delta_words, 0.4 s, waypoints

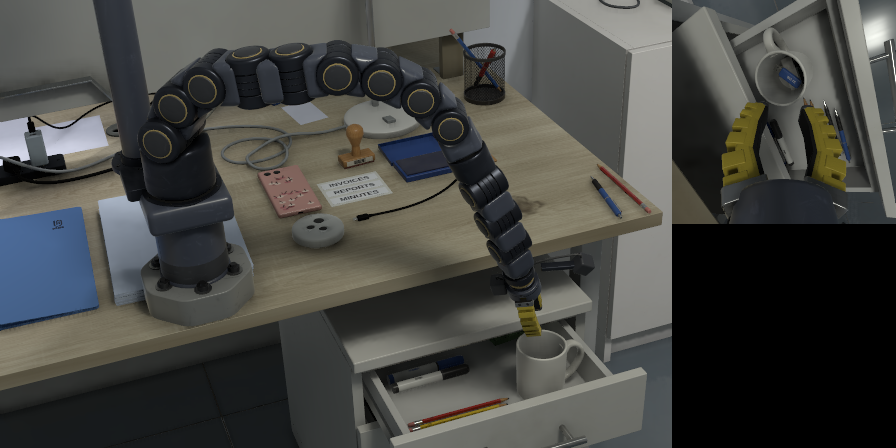R 230 989 1333, 26 93 28, -16 32 -93, 31. Camera 1170, -4 52 85, 100 7 0

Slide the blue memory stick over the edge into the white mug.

R right 3 up 84 near 17 tipaway 0 open 57
